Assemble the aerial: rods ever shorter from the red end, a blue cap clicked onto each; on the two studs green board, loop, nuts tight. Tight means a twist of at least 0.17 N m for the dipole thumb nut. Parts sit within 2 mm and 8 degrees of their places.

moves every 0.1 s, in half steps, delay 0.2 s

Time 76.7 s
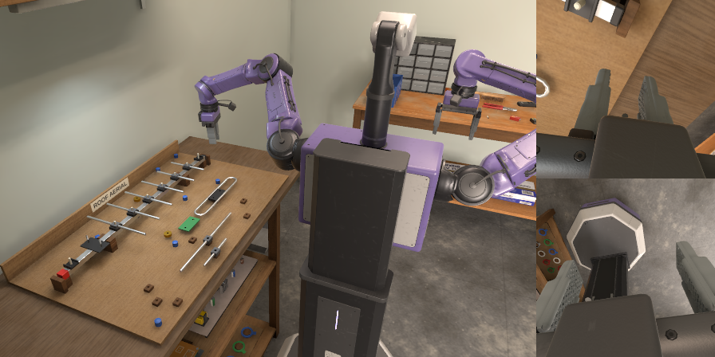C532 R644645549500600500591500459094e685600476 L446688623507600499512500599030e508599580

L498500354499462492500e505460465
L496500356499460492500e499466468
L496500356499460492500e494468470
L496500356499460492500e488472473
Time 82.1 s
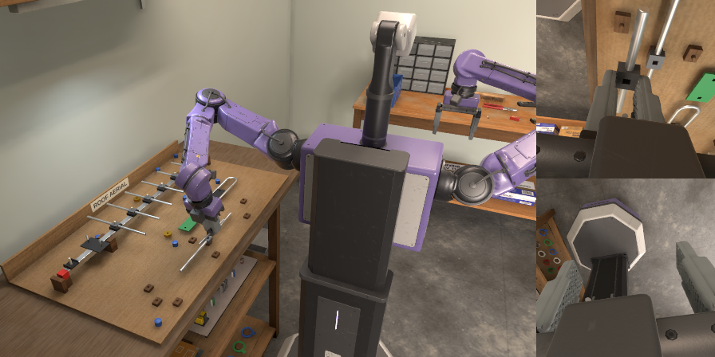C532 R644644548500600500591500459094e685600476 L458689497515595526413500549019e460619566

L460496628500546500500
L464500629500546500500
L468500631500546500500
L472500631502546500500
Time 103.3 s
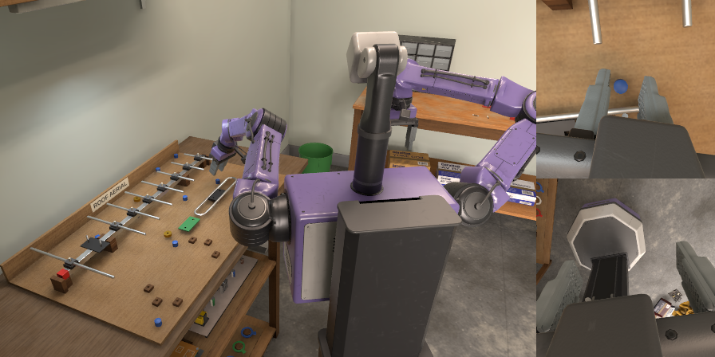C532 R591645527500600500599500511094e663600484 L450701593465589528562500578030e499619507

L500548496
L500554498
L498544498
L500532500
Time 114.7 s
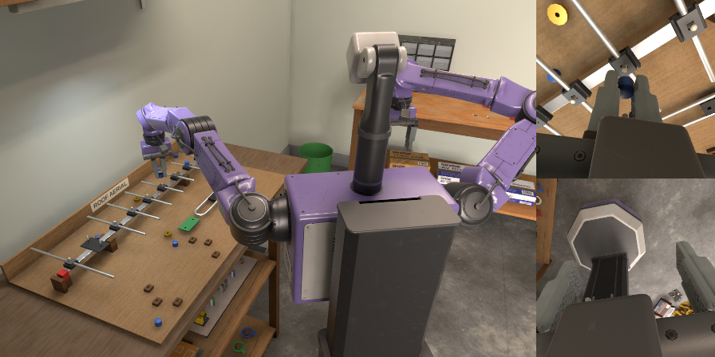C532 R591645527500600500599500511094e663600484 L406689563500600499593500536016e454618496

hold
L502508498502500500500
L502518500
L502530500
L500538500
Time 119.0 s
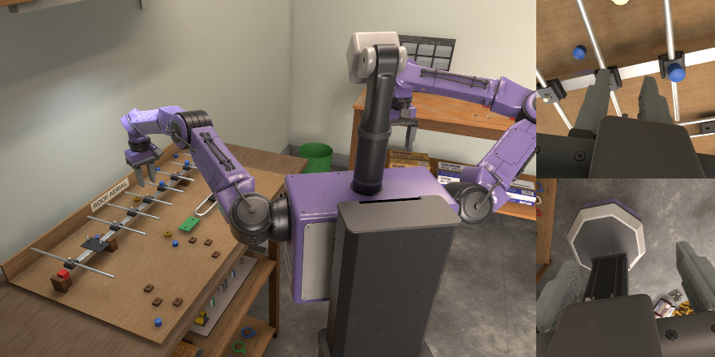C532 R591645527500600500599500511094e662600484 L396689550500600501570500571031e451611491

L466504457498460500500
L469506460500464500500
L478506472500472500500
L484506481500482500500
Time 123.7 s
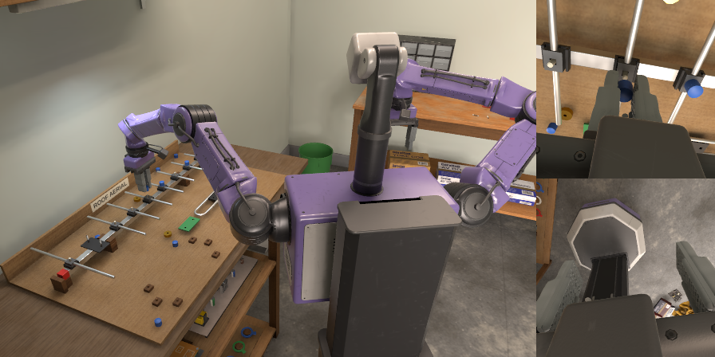C532 R591645527500600500599500511094e662600484 L397692545500600500540500592015e455608491

L500536500
L500536500
L500532500
hold
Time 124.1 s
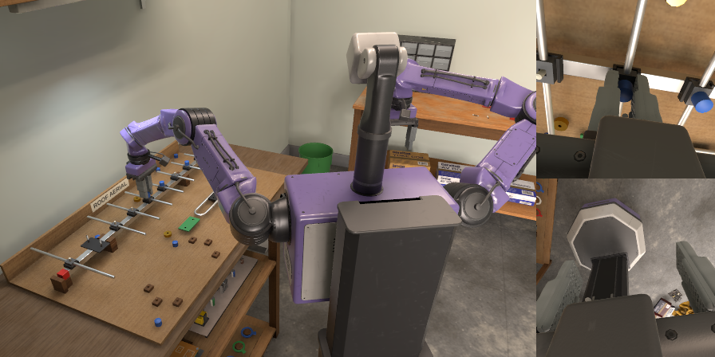C532 R591645527500600500599500511094e662600484 L397697545499600500540500591015e454610492

L500532498498500498500
hold
L500518498
L500508498
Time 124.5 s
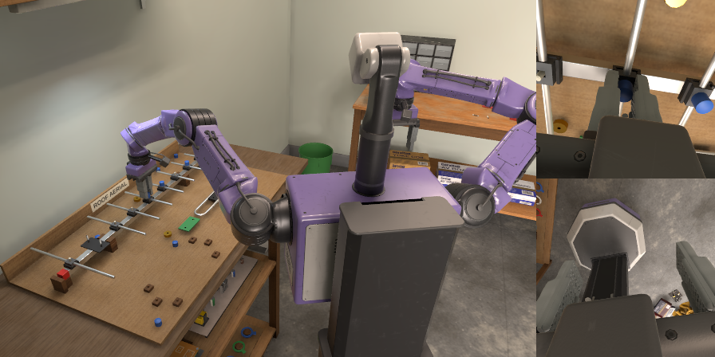C532 R591645526500600500599500511094e662600484 L397697545499600501540500591015e454610492

L500498498
L500490500
L500488500
hold
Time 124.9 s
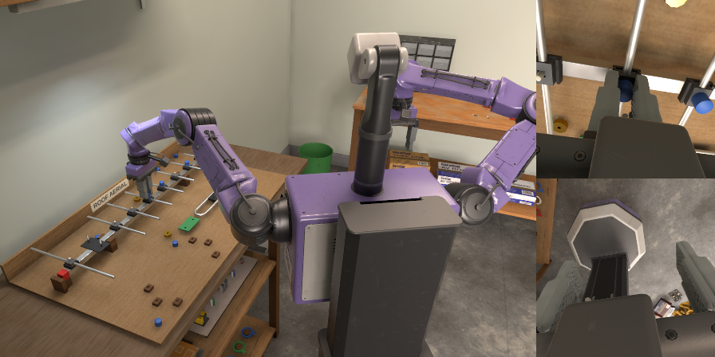C532 R591645527500600500599500511094e662600484 L397697545500600500540500591015e454610492

hold
hold
hold
hold
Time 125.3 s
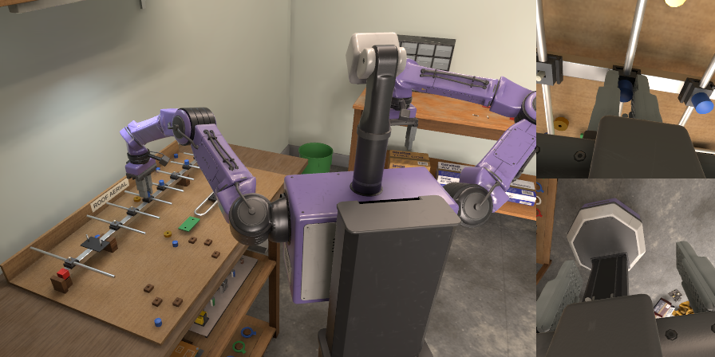C532 R591645527500600500599500511094e662600484 L397696545499600500540500591015e454609492

L502500498
L502504498
hold
L502502500500500500511
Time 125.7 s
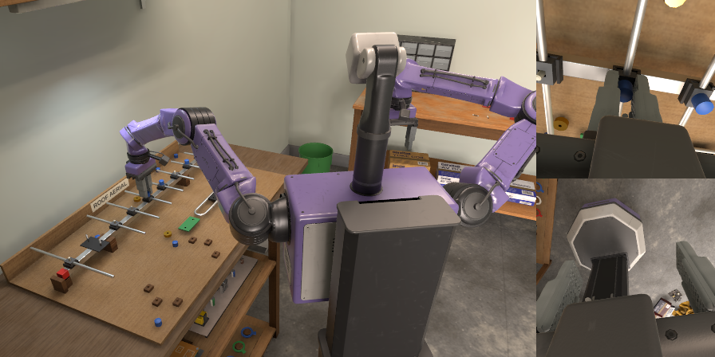C532 R591645527500600500599500511094e662600484 L397696545499600500540500592015e454609492

hold
hold
hold
L500498498
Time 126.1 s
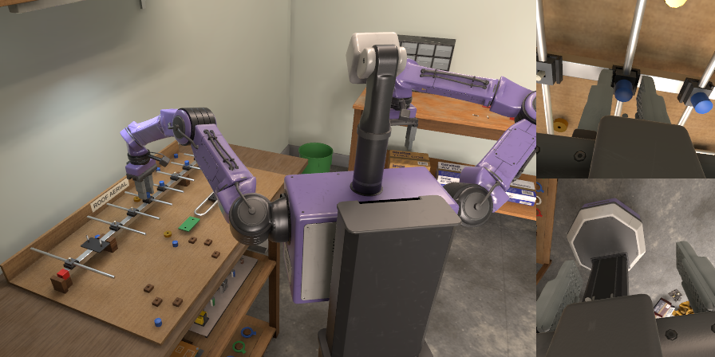C532 R591645527500600500599500511094e662600484 L397696545499600500540500592026e454610492

L503486492
L511470483
L533458455
L552458426500500500504e551410464
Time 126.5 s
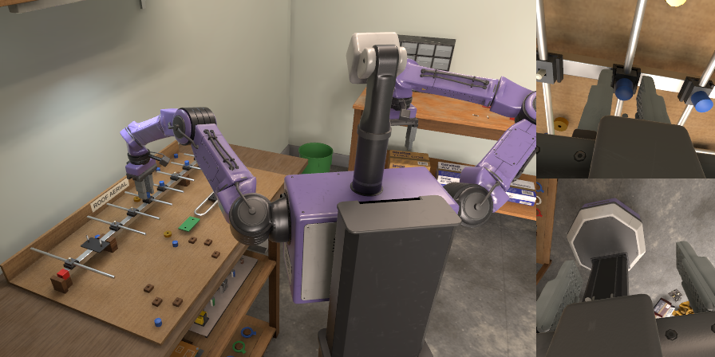C532 R591645527500600500599500511094e662600484 L397695545499600500540500592026e455607491

L570468398
L577480387
L581492383498500498500
L579502381
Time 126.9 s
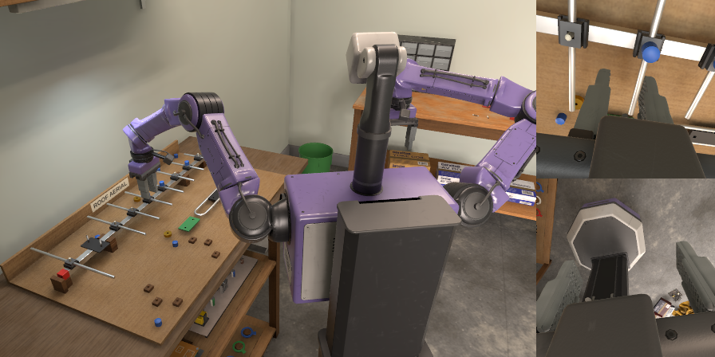C532 R591645527500600500599500511094e662600484 L406689533499600501540500592030e464592484

L579514383
L577528387
L567550404
L552566426
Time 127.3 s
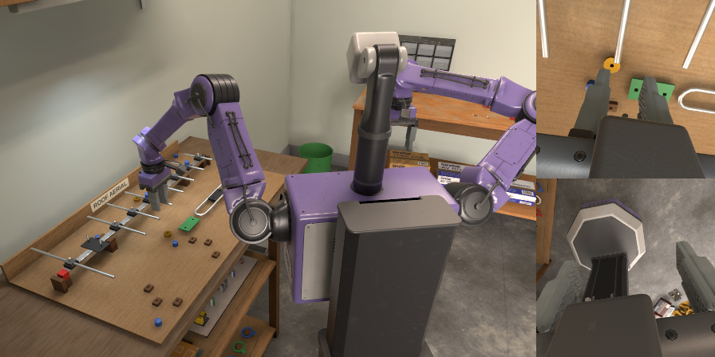C532 R591645527500600500599500511094e662600484 L419690513499600501540500591030e473581474

L531568455
L516554477
L505532492
hold
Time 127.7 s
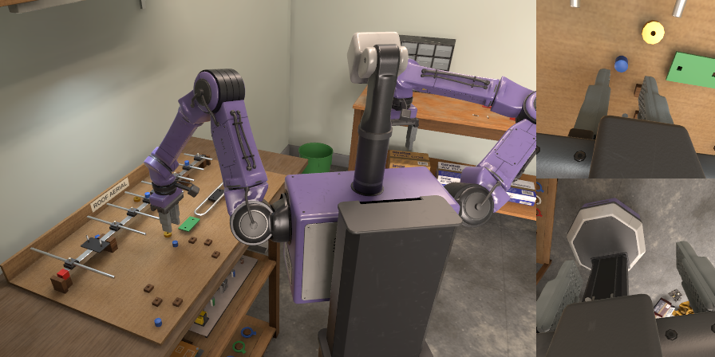C532 R591645527500600500599500511094e662600484 L427700501500600500540500592030e472581473

hold
hold
hold
L500514502
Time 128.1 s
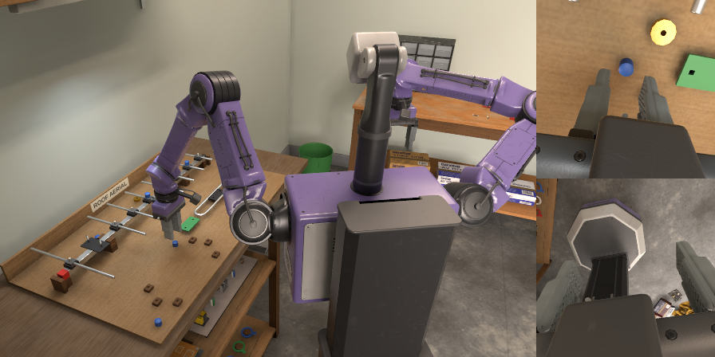C532 R591645527500600500599500511094e662600484 L428702501500600500540500591030e471581473

L500530502
L500546500
L500552500
L500544500
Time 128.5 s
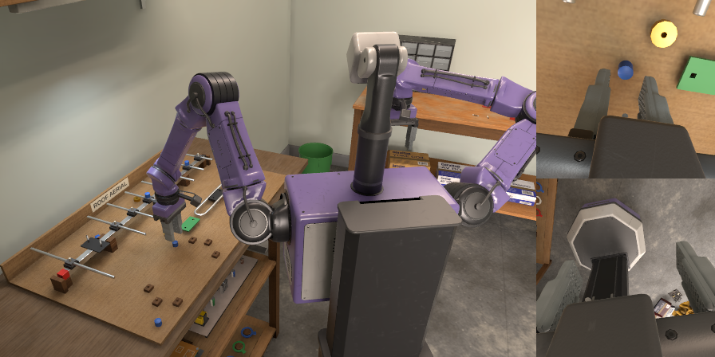C532 R591645527500600500599500511094e663600484 L428706501500600500540500591030e469583475

L500530500
L500516500
hold
hold
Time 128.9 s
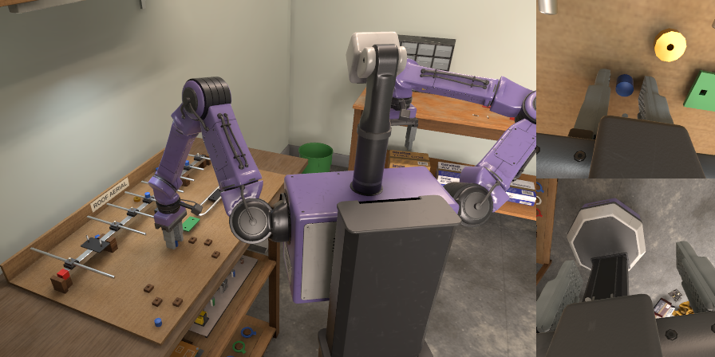C532 R591645527500600500599500511094e663600484 L428713501500600500540500591030e465586477

hold
L500500500500500500469
hold
hold
hold
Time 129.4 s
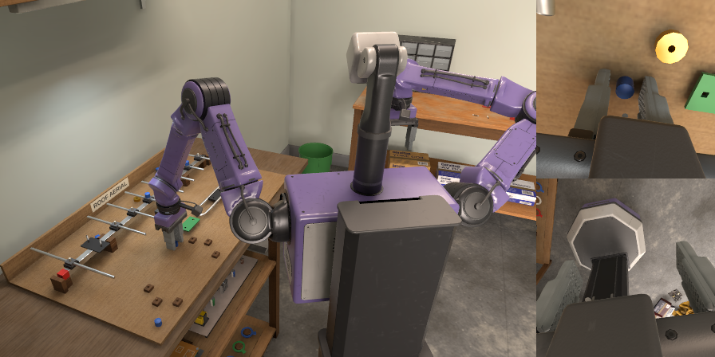C532 R591645527500600500599500511094e662600484 L428713501500600500540500591016e465586478

L500496500
L500488500
L500472500
L496442502
L489414507
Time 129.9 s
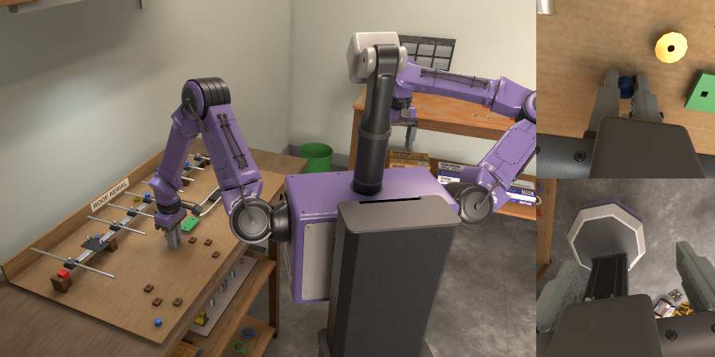C532 R591645527500600500599500511094e662600484 L428712501500600500540500591015e466585477

L470396520
L447394536
L420414555e494506506
L401440566
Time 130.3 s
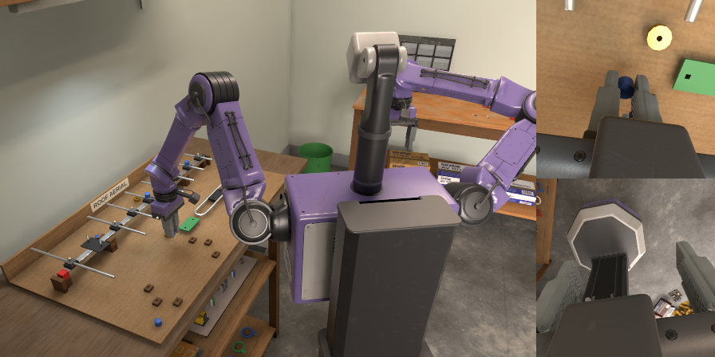C532 R591645527500600500599500511094e662600484 L425698503500600500540500591015e472580472

L388470575
L384488578500500500500
L388498575
L397502568
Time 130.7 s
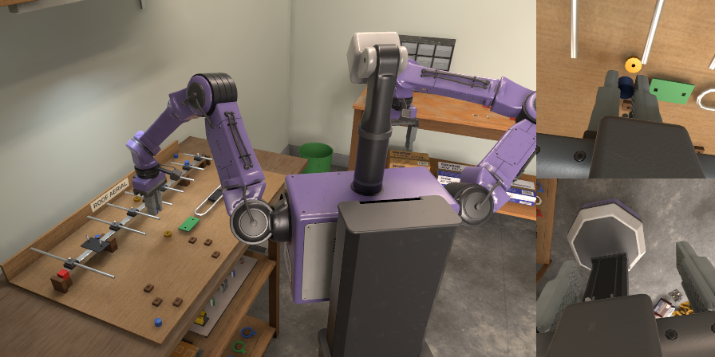C532 R591645527500600500599500511094e663600484 L409688514501600499540500591015e464586477

L420504553
L445506537
L471504518
hold
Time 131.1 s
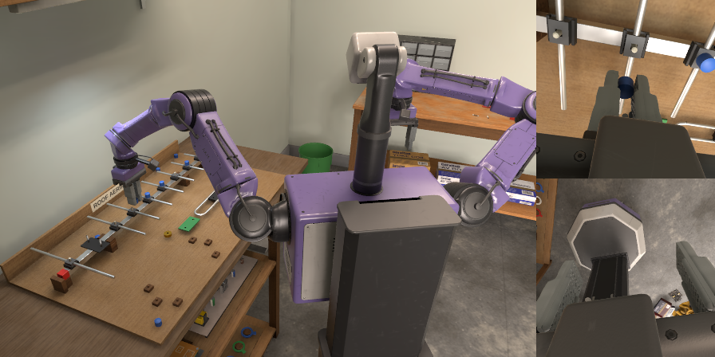C532 R591645527500600500599500511094e663600484 L393688525501600499540501591015e454597482

L498500502
hold
hold
hold
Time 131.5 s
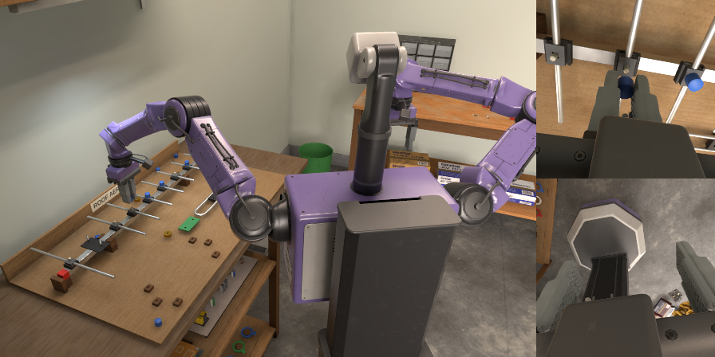C532 R591645527500600500599500511094e662600484 L390688526500600500540500592015e452599482

L500508500
L500518502
L500530502
L500538502
L500540500
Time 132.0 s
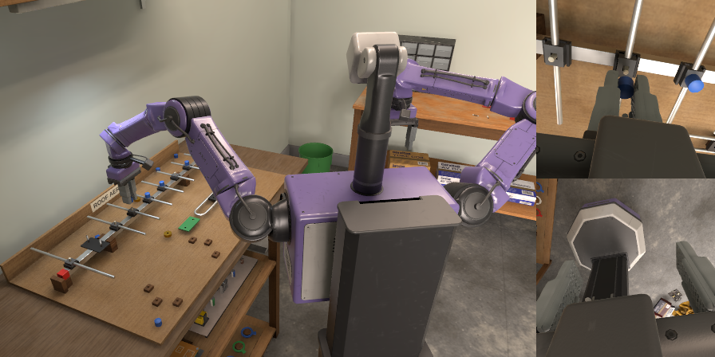C532 R591645527500600500599500511094e662600484 L390690527500600500540500591015e452600483

L500538498
L502536500
L500542500
L500532500
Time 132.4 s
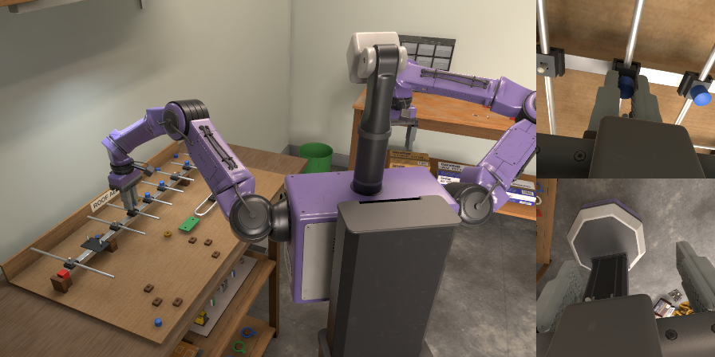C532 R591645527500600500599500511094e662600484 L390696527500600500540500591015e451603484

hold
hold
L500530500
L500520500
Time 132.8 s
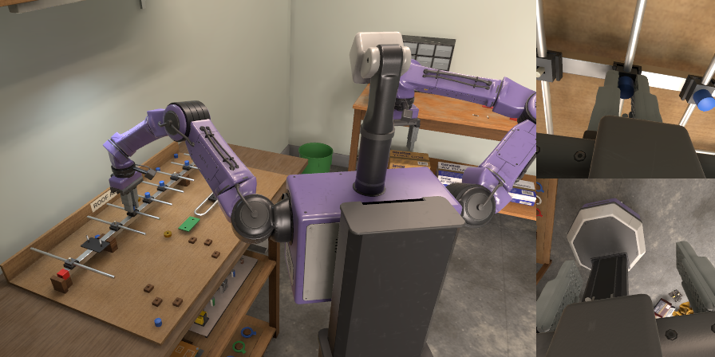C532 R592645526499600500599501511094e663600484 L390697527499600501540500591015e451603485

L500508500
L500498500
L500490500
hold
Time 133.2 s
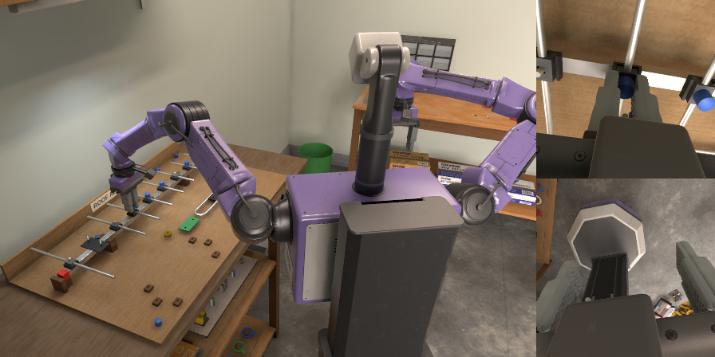C532 R591645527500600500599500511094e662600484 L390697527500600500540500591015e451603484

L502488500
L502490500
hold
hold
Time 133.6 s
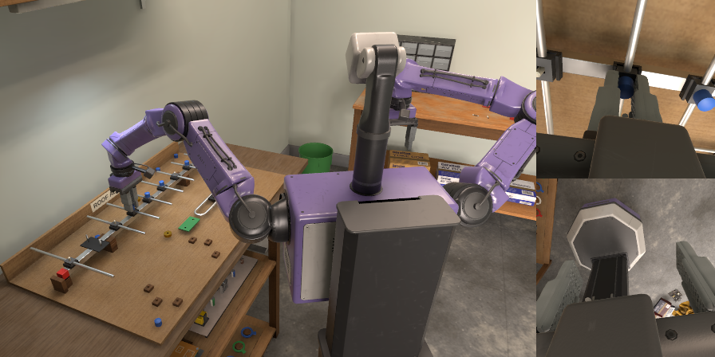C532 R591645527500600500599500511094e662600484 L390696527500600500540500592015e451602484

hold
L500500500
L502504500
hold
L502502500502500500511
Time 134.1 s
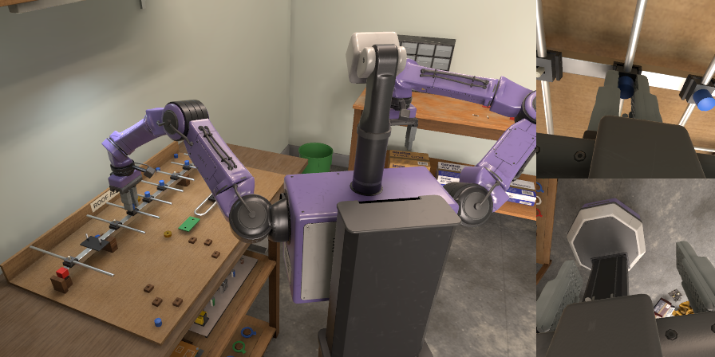C532 R591645527500600500599500511094e662600484 L390696527500600500540500592015e451602484

hold
hold
hold
L498498500
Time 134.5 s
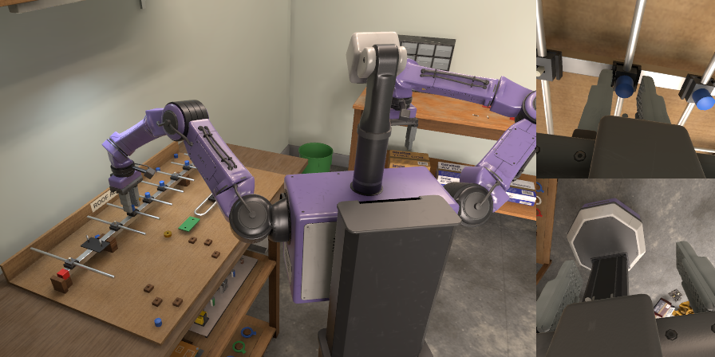C532 R591645527500600500599500511094e662600484 L390696527500600500540500592026e451602484

L498488498500496500500
L496476496500492500500
L487466489500480500500
L479464484498468500504
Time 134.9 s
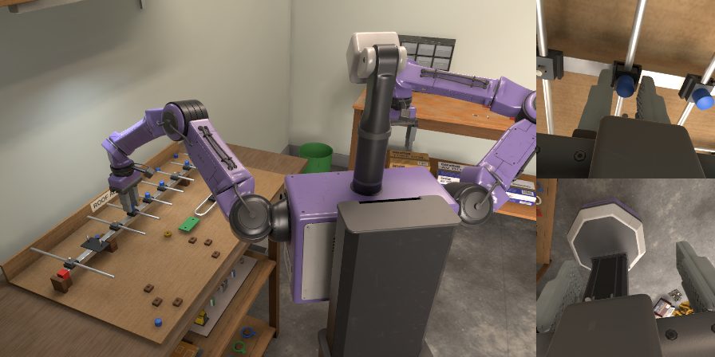C532 R591645527500600500599500511094e662600484 L390695526500600500539499592026e451601483

L470470478498458500500
L468480476498454500500
L468488474500452500500
L468494474500452500500
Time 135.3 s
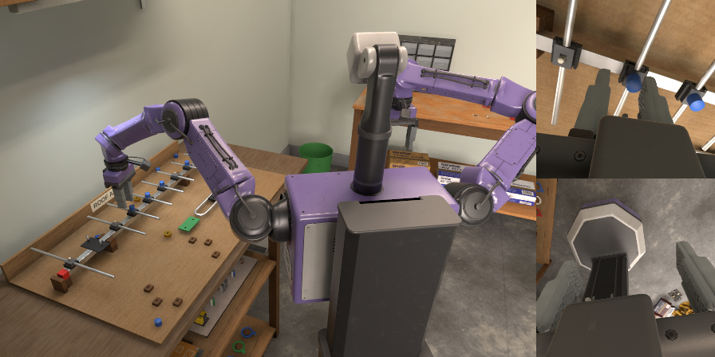C532 R591645527500600500599500511094e662600484 L386690523500600500518500598030e451601483

L468496474500450500500
L468498474500452500500
L468500474500452500500
L468500474500452500500
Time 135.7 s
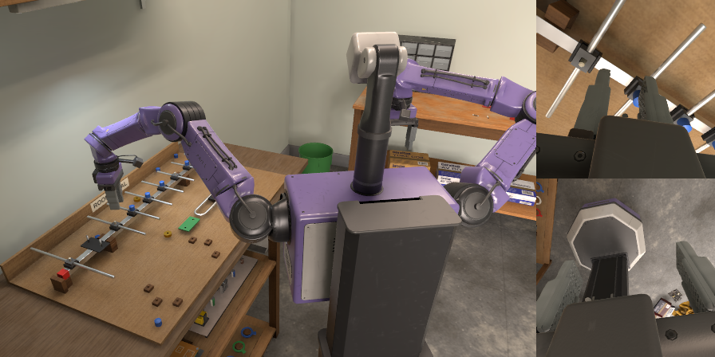C532 R591645527500600500599500511094e662600484 L380689519500600500490500599030e448602482

L468500476500452500500
L468500476500452500500
L468500476500452500500
L468500474500452500500
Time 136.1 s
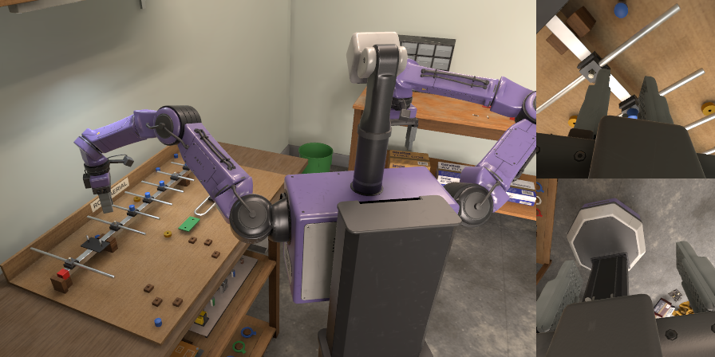C532 R591645527500600500599500511094e662600484 L375689515501600500462500593030e446605481

L468502474500452500500
L468502474500452500500
L468504476500454502500e486520501
L472504480500458502500
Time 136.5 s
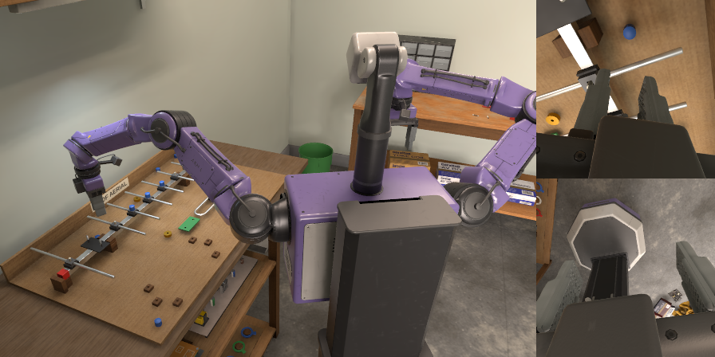C532 R591645527500600500599500511094e662600484 L369689511501600500438500578030e443608480

L479506484498468500500
L487504489500480500500
L494504494500490500500
hold
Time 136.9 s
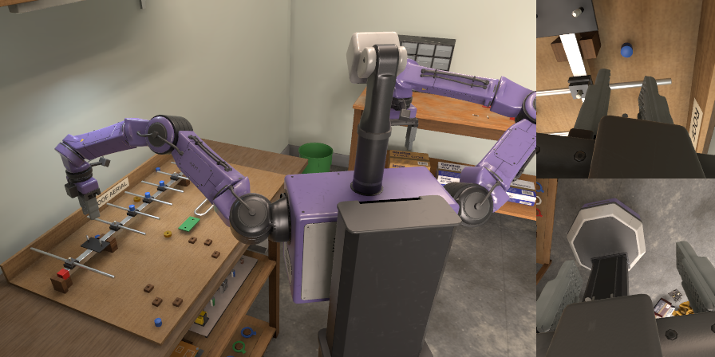C532 R591645527500600500599500511094e662600484 L365690508501600500423501564030e440611480

hold
hold
L500512500
L498526500
L498550500
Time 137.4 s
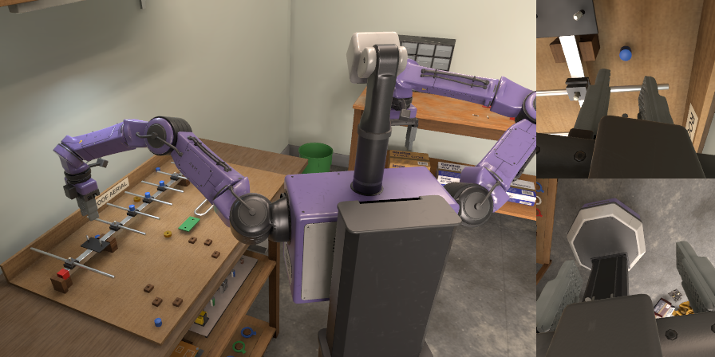C532 R591645527500600500599500511094e662600484 L365690508500600500422500563030e440611480

L498568500
L500580498
L500580498
L500570500
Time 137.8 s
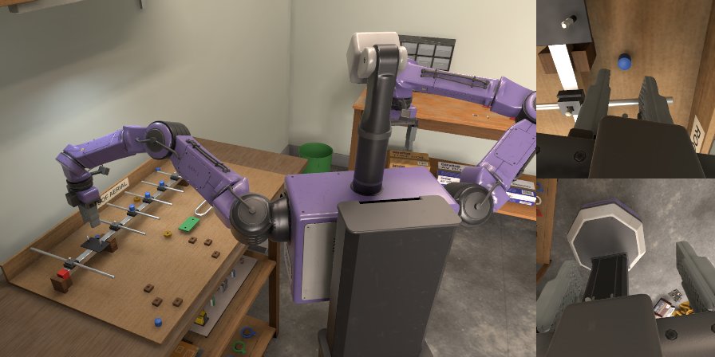C532 R591645527500600500599500511094e662600484 L365701508500600500422500563030e439616481

L500558500
L500540500
L500526500
L500512500
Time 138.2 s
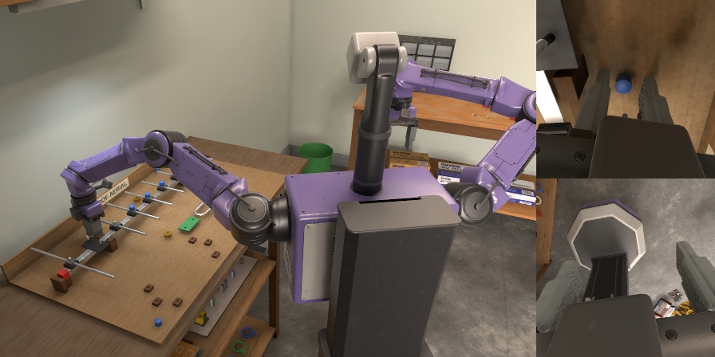C532 R591645527500600500599500511094e663600484 L365711508500600500422500563030e437622482

hold
hold
hold
L500500500500500500469
hold
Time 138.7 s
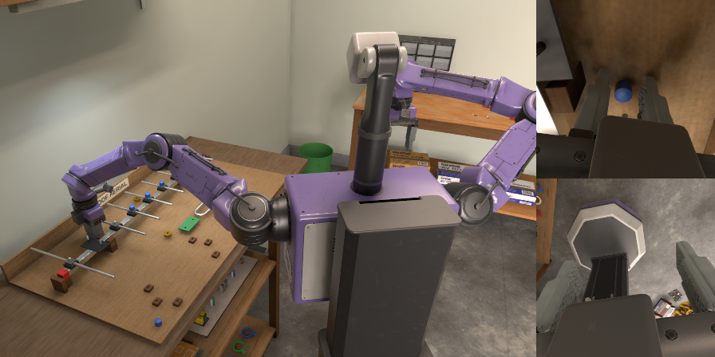C532 R591645527500600500599500511094e662600484 L365713508500600500422500563030e436622482

hold
hold
L500498500
L500492500
L500480500
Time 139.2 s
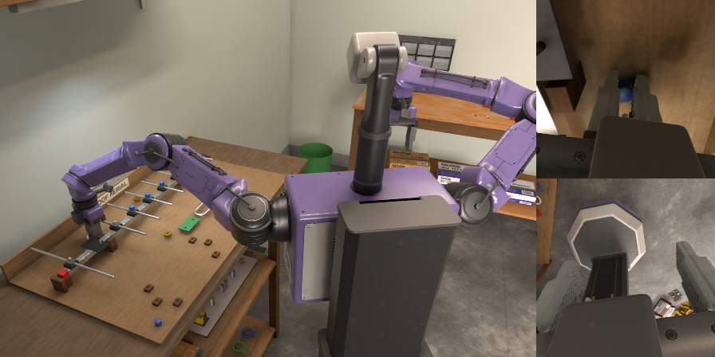C532 R591645527500600500599500511094e662600484 L365713508500600500422500563016e436623482

L502456500
L504432500
L510406499500504500500
L520394500500508500500e534432497
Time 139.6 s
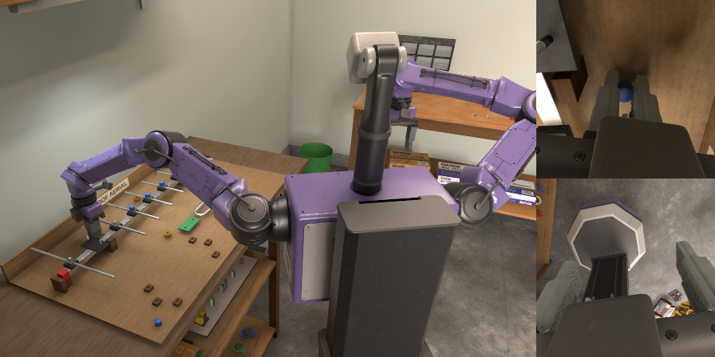C532 R591645527500600500599500511094e662600484 L365707508500600500422500563016e438619482

L540400499500518500500
L560420499498526500500
L570452498498532500500
L570478498498532500500
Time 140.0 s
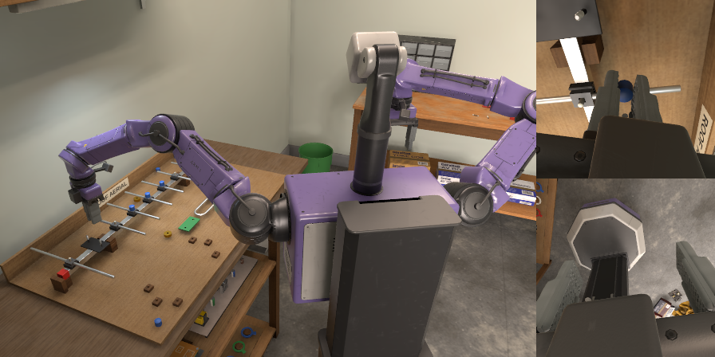C532 R591645527500600500599500511094e662600484 L370691508500600501428499569016e445606481

L556496500500526498500
L538504501500518498500
L520504500
hold
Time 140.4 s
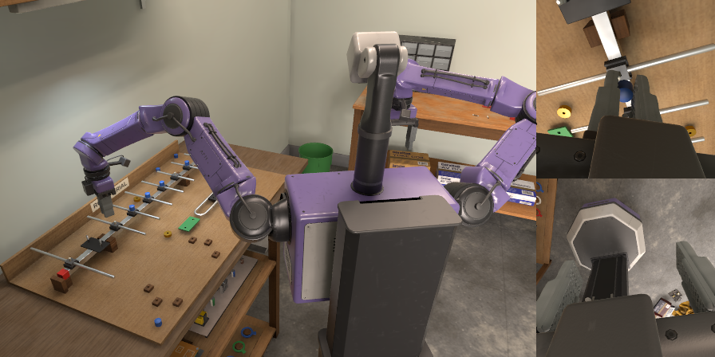C532 R591645527500600500599500511094e662600484 L380688508500600500439500580016e452598481

hold
hold
L500508500
L500518500
L500532500
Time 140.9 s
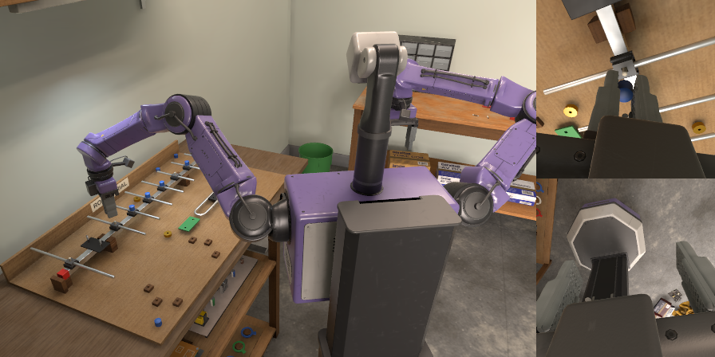C532 R591645527500600500599500511094e663600484 L381688508500600500441500581016e453598482

L500538500498500502500
L500540500
L500536500
L500536500
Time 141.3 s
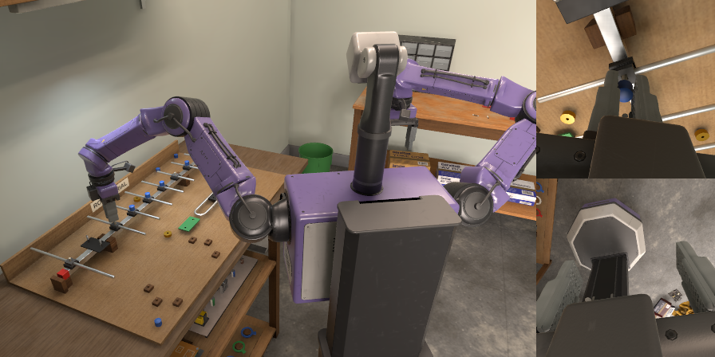C532 R591645527500600500599500511094e663600484 L381694508499600499441500580016e452600483

L500536500
L500532500
hold
hold
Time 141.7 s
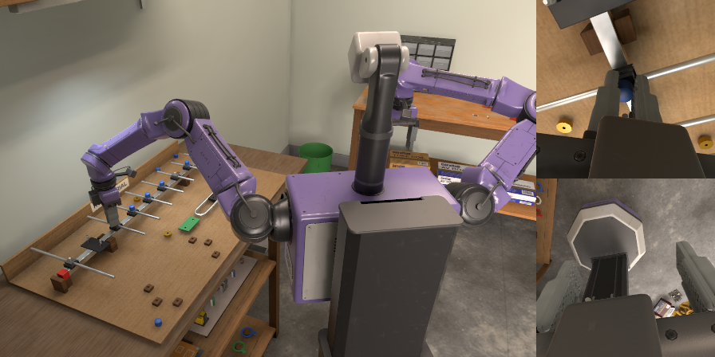C532 R592644526499600500599501511094e663600484 L381697508498600500441499581016e451602484

L500530500
L500518500
L500508500
L500498500
L500490500500500498500
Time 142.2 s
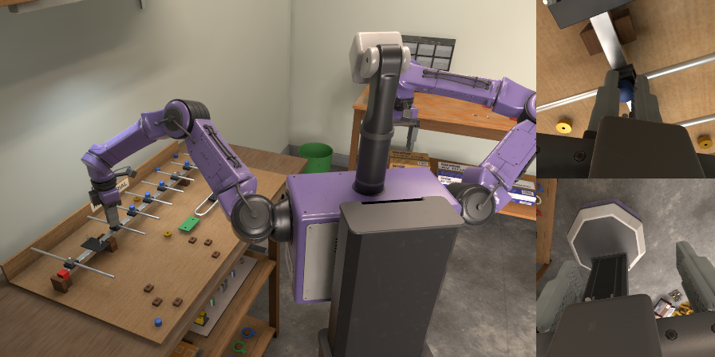C532 R591645527500600500599500511094e663600484 L381697508499600500441499581016e451602484

L500488500
hold
hold
hold
